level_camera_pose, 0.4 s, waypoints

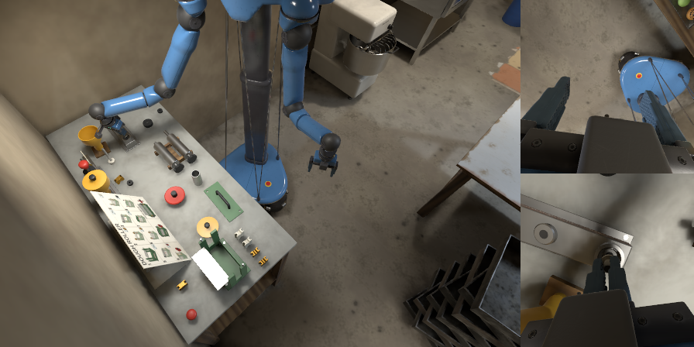R -713 1269 1001, 8 97 24, 95 0 -30, 9. L 297 1206 732, 0 100 0, -97 0 26, 94. Base. Camera 1380, 1 86 51, 100 -1 0
R322817500508597524595500470009 L574801433500600500403500526094 B500500500

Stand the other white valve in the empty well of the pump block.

R322818501508597523595500470000
